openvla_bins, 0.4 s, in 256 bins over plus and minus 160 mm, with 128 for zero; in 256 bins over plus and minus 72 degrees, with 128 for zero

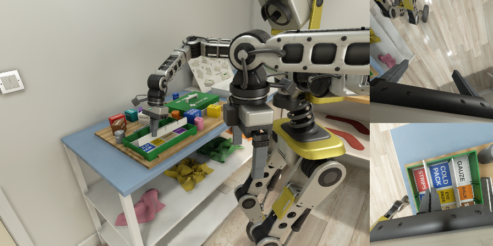R -129 43 914, -11 96 25, -71 -25 66, 2. L 128 65 462, 9 89 44, 10 43 -90, 110. Base. Camera 519, -9 -89 -44

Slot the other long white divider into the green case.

130 135 132 128 128 128 0 128 128 128 128 128 128 255 128 128 128
